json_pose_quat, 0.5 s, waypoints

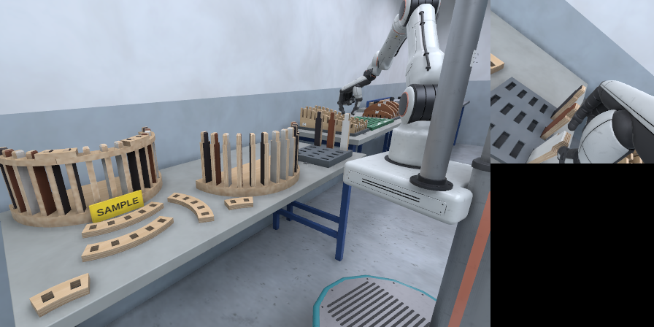R 612 -355 223, 1 0 -100, 97 26 1, 18, tips 22 38 176, 22 94 177, 9 62 105, -14 57 93, -30 55 84. Base. Camera -341 849 402, 83 -47 -31, -50 -87 -2
{"arm": {"position": [0.612, -0.355, 0.223], "rotation": [0.005, 0.610, 0.792, 0.004], "gripper": 0.018, "thumb": [0.022, 0.038, 0.176], "index": [0.022, 0.094, 0.177], "middle": [0.009, 0.062, 0.105], "ring": [-0.014, 0.057, 0.093], "little": [-0.030, 0.055, 0.084]}, "base": [0.000, 0.000, 0.000]}

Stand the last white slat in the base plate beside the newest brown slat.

{"arm": {"position": [0.613, -0.355, 0.195], "rotation": [0.005, 0.611, 0.792, 0.005], "gripper": 0.009, "thumb": [0.021, 0.043, 0.175], "index": [0.022, 0.088, 0.177], "middle": [0.009, 0.062, 0.106], "ring": [-0.015, 0.057, 0.094]}}
